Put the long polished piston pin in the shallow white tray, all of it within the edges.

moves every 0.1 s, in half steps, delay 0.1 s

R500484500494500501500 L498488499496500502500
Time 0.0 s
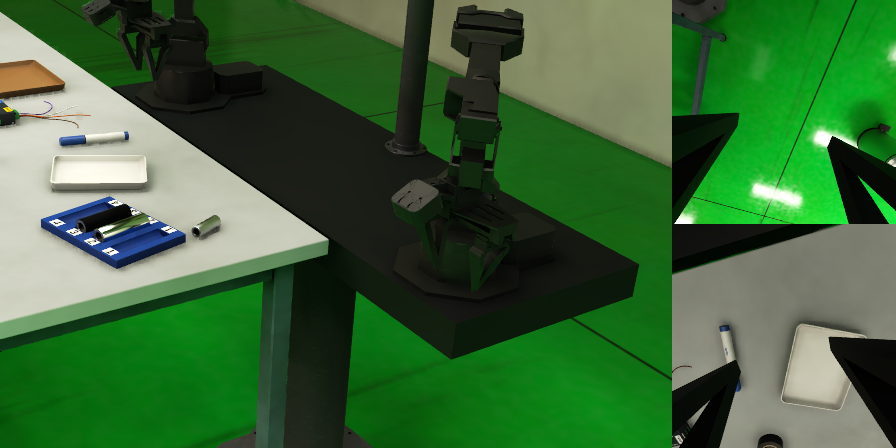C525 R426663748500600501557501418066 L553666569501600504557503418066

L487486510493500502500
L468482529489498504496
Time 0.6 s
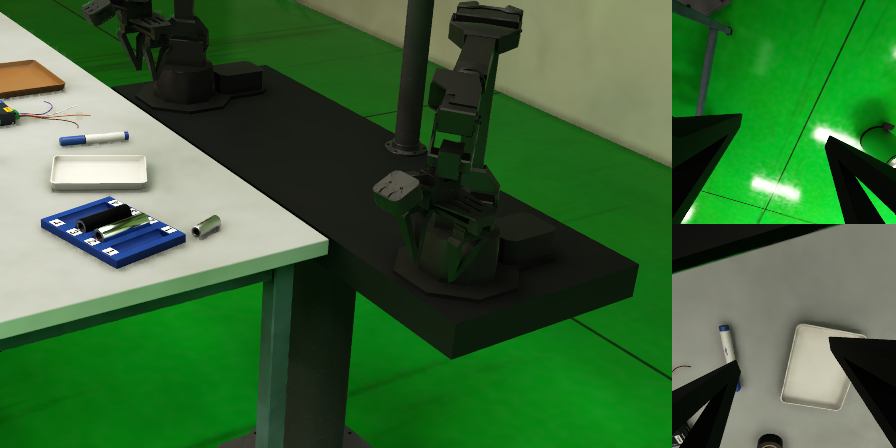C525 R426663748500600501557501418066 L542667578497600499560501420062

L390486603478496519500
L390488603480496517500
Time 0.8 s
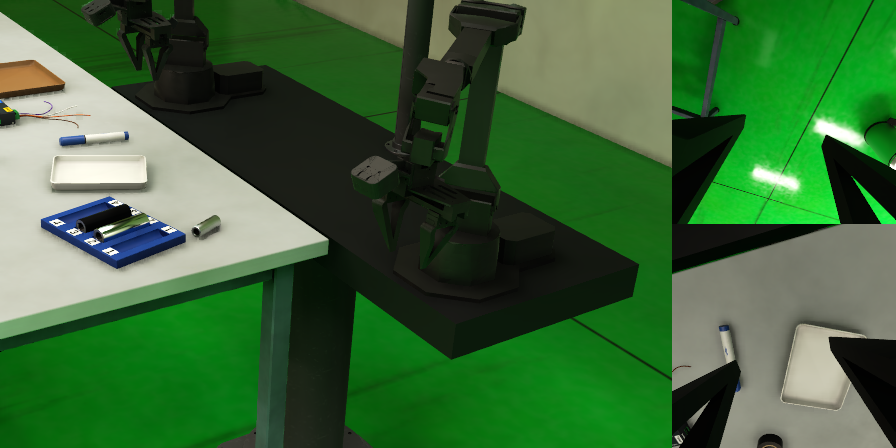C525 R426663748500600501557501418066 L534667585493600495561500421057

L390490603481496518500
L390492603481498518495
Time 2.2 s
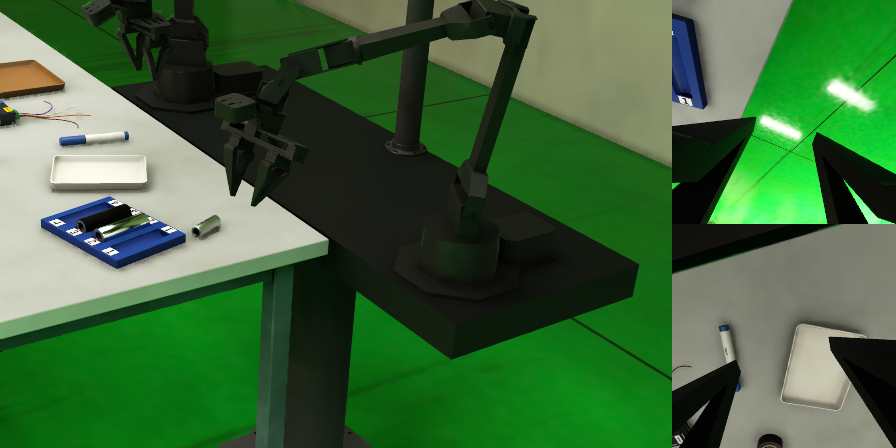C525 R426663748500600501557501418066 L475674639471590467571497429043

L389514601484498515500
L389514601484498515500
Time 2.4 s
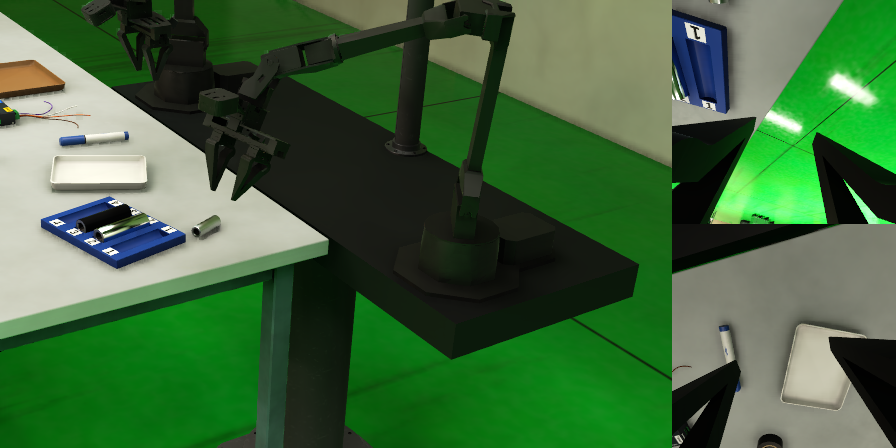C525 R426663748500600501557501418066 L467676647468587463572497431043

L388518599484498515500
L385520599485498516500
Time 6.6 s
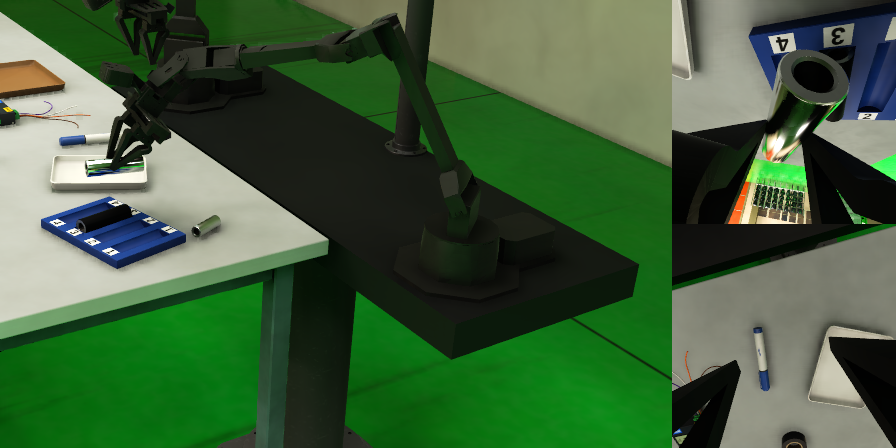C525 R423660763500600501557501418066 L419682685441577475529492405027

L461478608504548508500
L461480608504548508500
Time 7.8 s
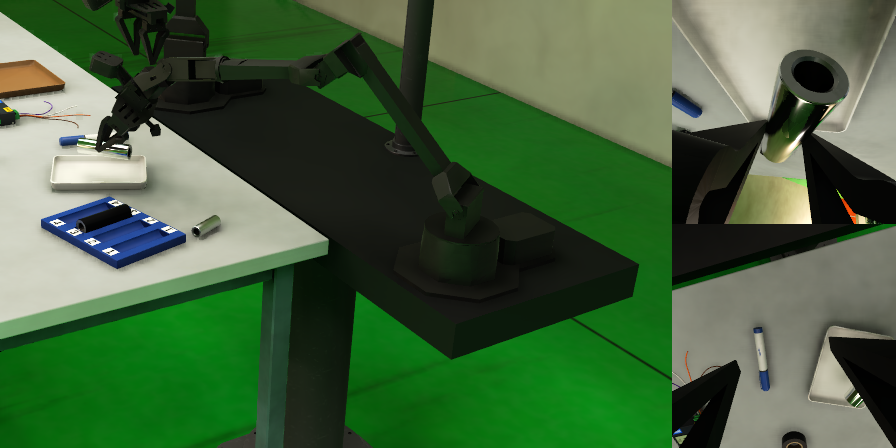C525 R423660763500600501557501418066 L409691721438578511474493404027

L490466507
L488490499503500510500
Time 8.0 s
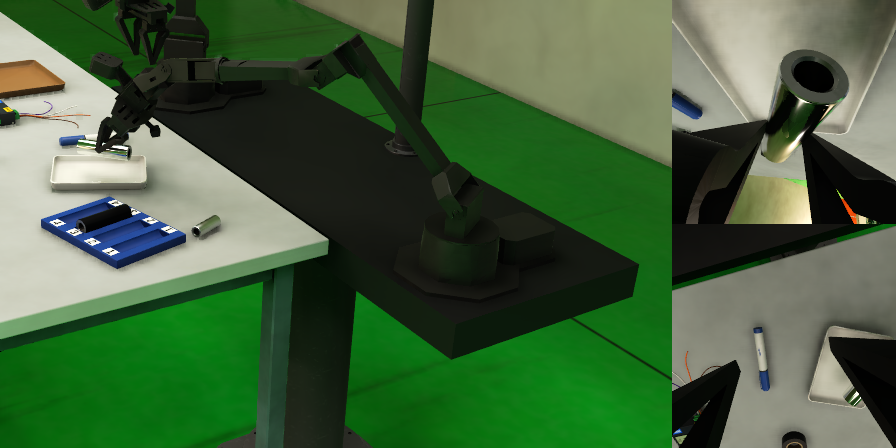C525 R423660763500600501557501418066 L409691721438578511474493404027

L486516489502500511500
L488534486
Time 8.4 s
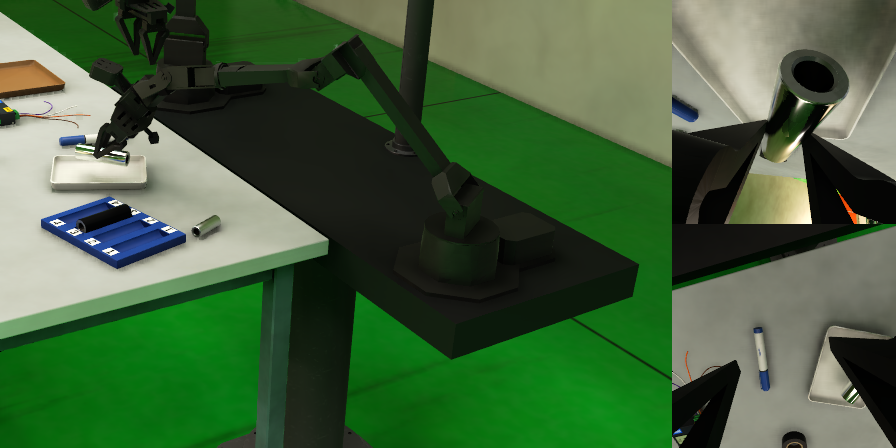C525 R423660763500600501557501418066 L408696720436576511475493404027

L492512497
L493500500
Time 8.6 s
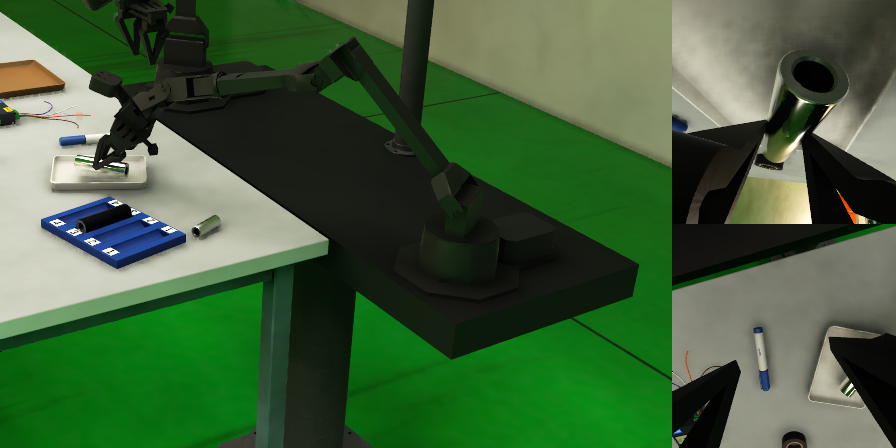C525 R423660763500600501557501418066 L408700719436576511475493404027

hold
L494486501501500506500
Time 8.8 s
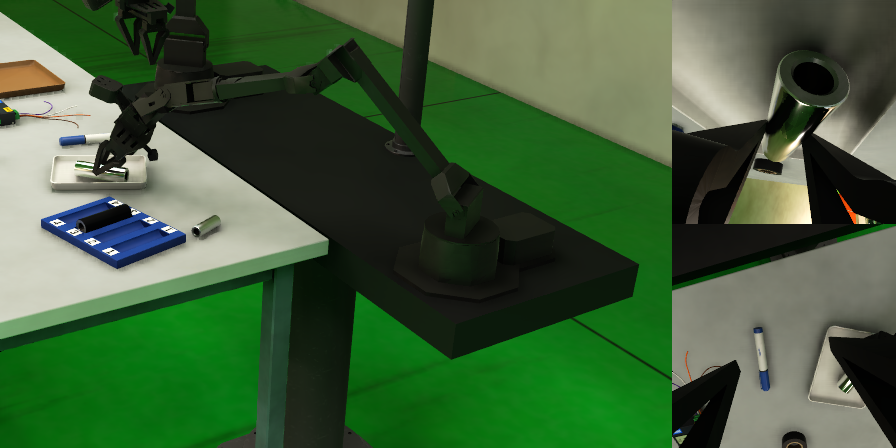C525 R423660763500600501557501418066 L408701719436576511475493404027

hold
hold
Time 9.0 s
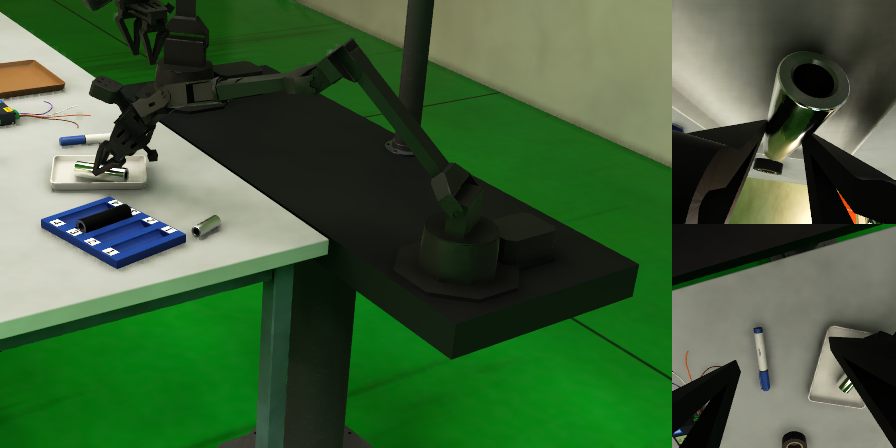C525 R423660763500600501557501418066 L408701719435575511475493404027

L496484499502500504519
hold
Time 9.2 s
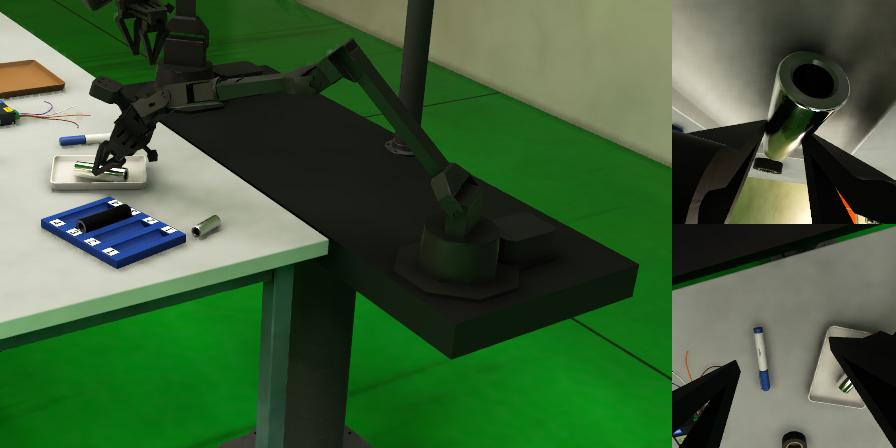C525 R423660763500600501557501418066 L408701719435575511475492404027

hold
hold
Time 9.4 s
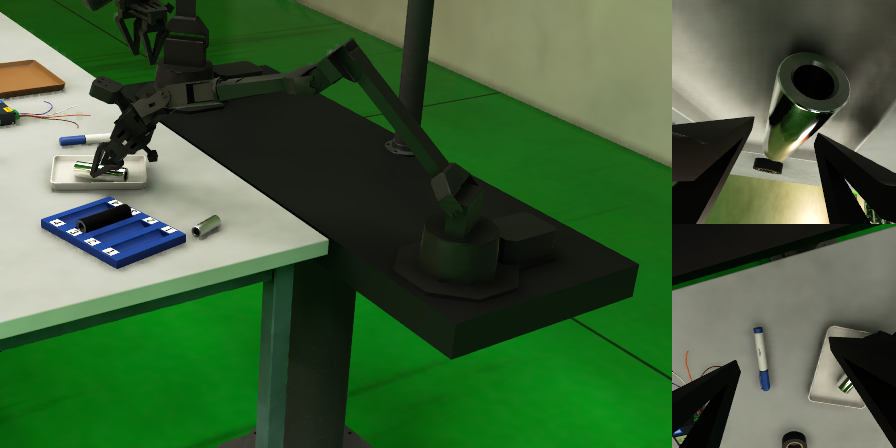C525 R423660763500600501557501418066 L408702719435575511475492404046

L494476501
L493434502503500510500
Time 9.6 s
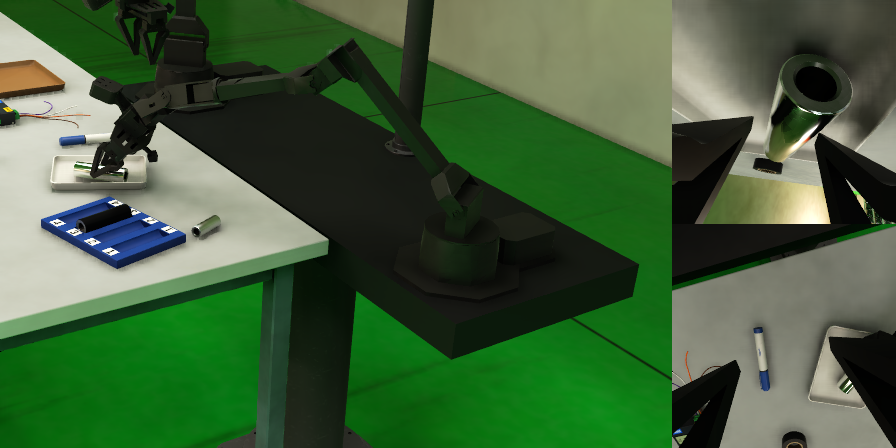C525 R423660763500600501557501418066 L408702719435575511475492404046

L492390507503500512500
L502364507503502512500
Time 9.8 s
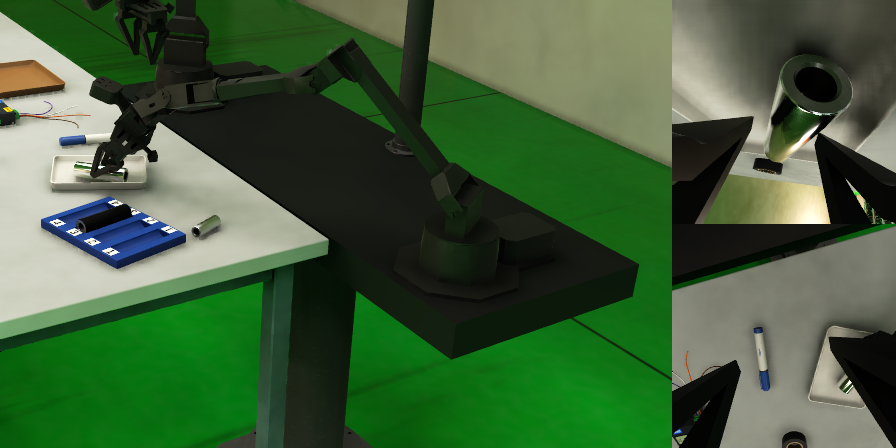C525 R423660763500600501557501418066 L408702719435576511475492404046

L513340510503502512520
L521326508
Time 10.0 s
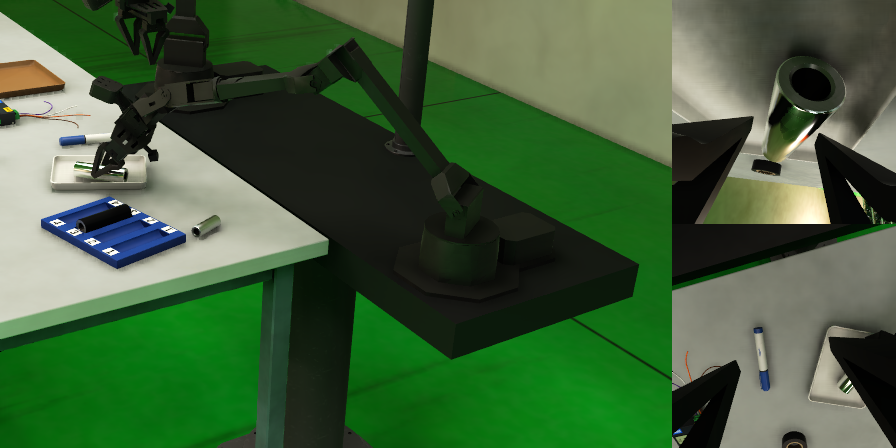C525 R423660763500600501557501418066 L409699719436576510475492404046

L532332504506502512500
L540342500
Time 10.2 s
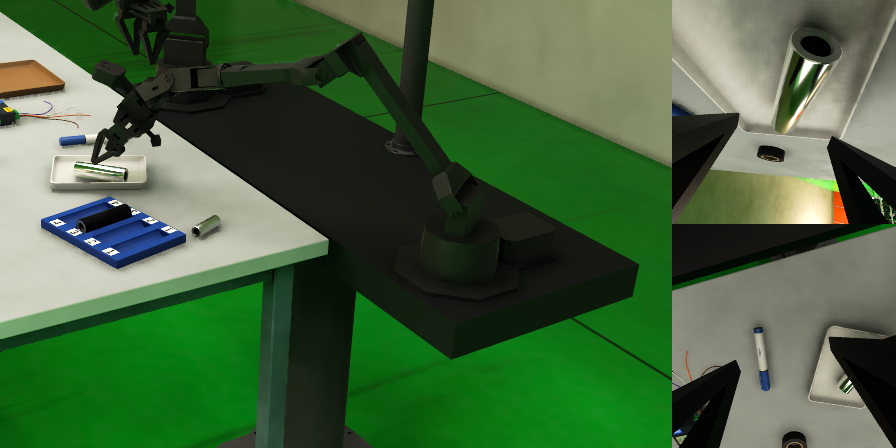C525 R423660763500600501557501418066 L411690719435575511474491404066

L544352495
L544366495
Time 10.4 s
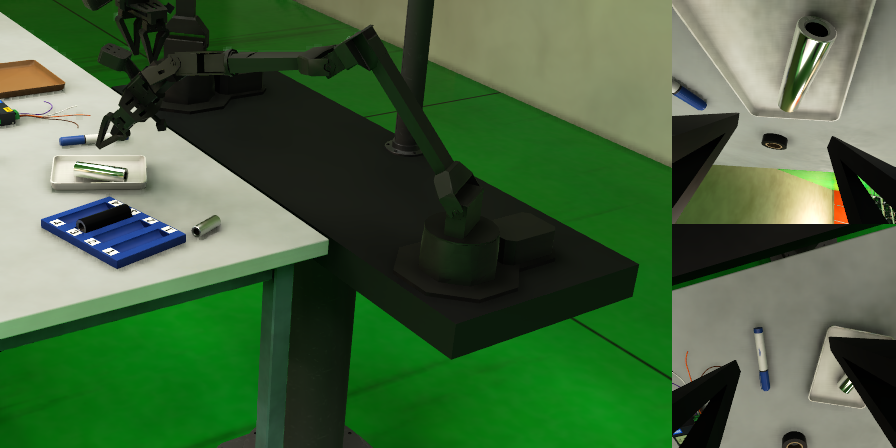C525 R423660763500600501557501418066 L414683719435575511474492404066

L538382496
L527402498
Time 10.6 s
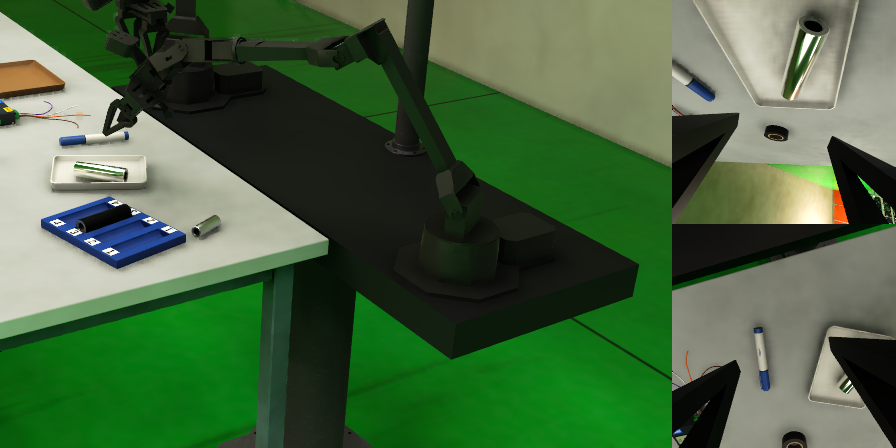C525 R423660763500600501557501418066 L417677718435575511474492404066

L518420499
hold
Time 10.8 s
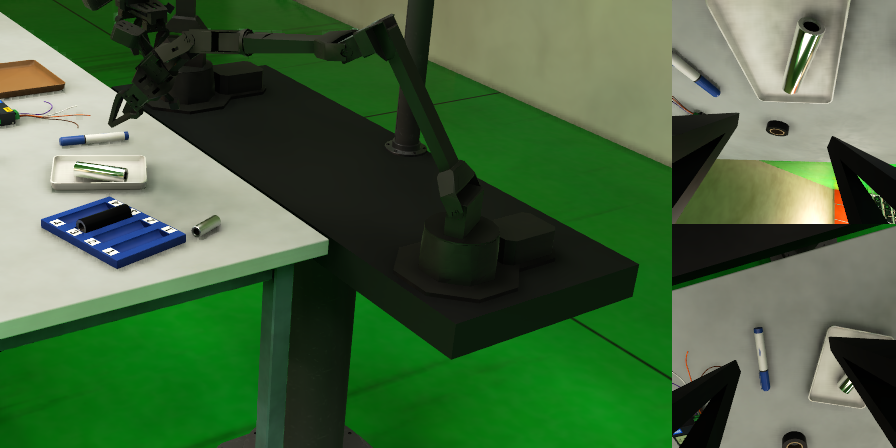C525 R423660763500600501557501418066 L418674718435575511474492404066

L507438500
hold
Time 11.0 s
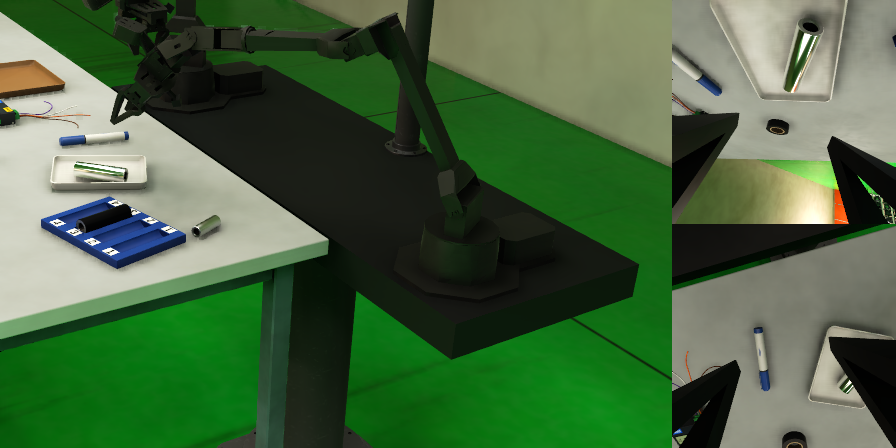C525 R423660763500600501557501418066 L419674718435575511474492404066

hold
hold
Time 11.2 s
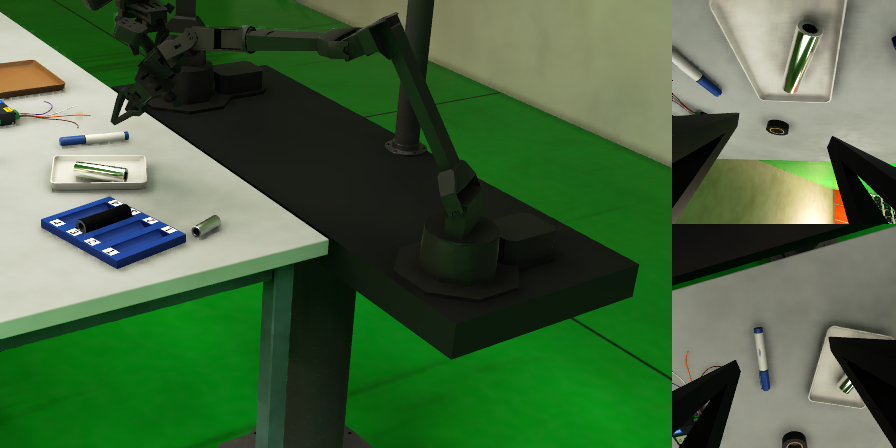C525 R423660763500600501557501418066 L419674718435575511474492404066

hold
hold
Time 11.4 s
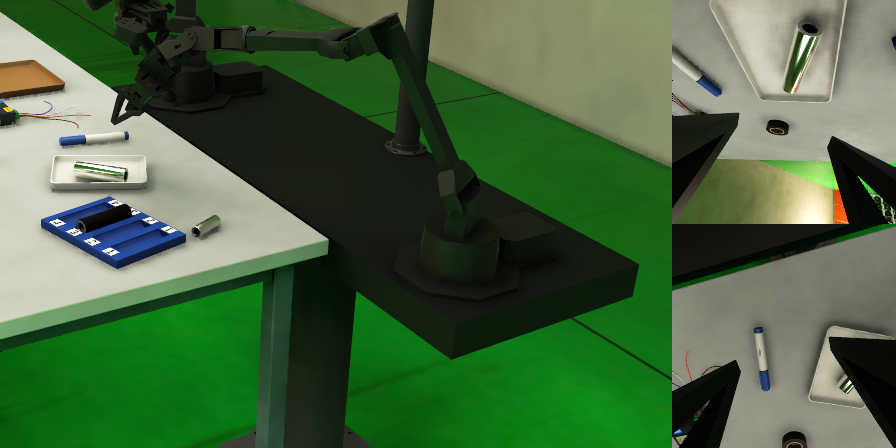C525 R423660763500600501557501418066 L419674718435575511474492404066

hold
hold
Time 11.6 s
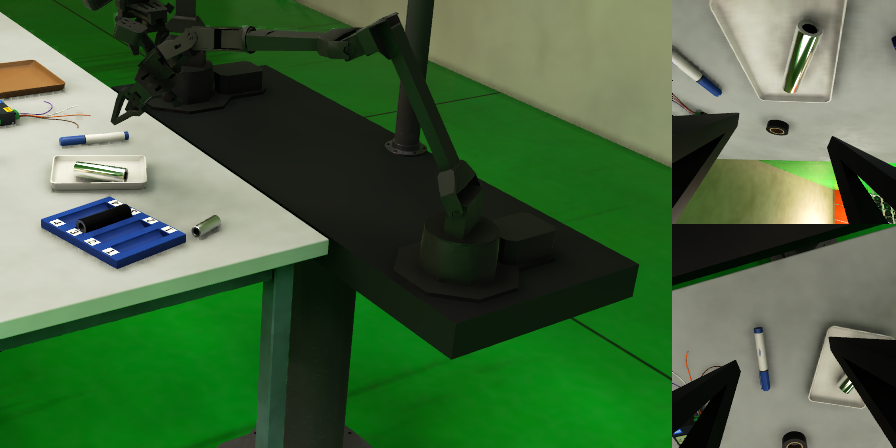C525 R423660763500600501557501418066 L419674718435575511474492404066

hold
hold
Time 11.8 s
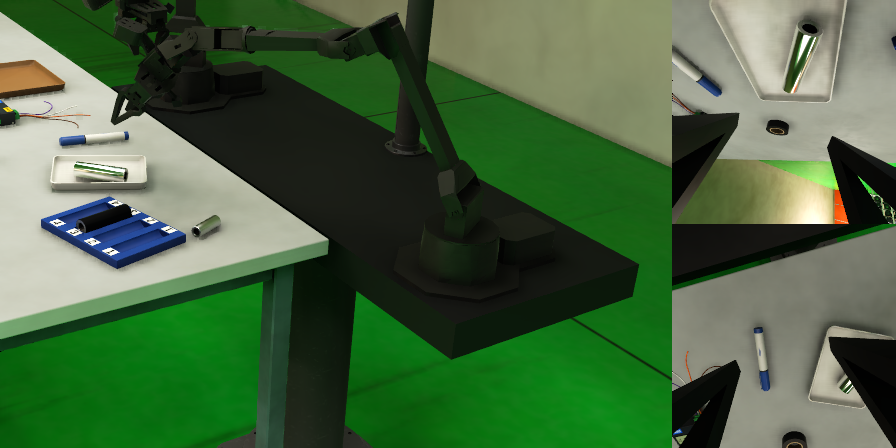C525 R423660763500600501557501418066 L419674718435575511474492404066

done
